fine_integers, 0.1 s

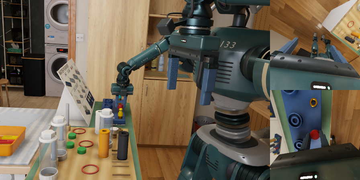R 167 -597 68, -4 -20 -98, -98 20 0, 29. L 362 207 374, 0 0 -100, 0 -100 0, 110. Base. Camera 713 658 515, -43 -87 -25, -90 43 7
16717,-59678,6790,18839,-23013,1932,2939,36206,20686,37433,31411,25,13,11000,0,0,0

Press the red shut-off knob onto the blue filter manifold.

16736,-59671,5822,18842,-23012,1935,2107,36203,20686,37433,31411,25,13,11000,2,5,2
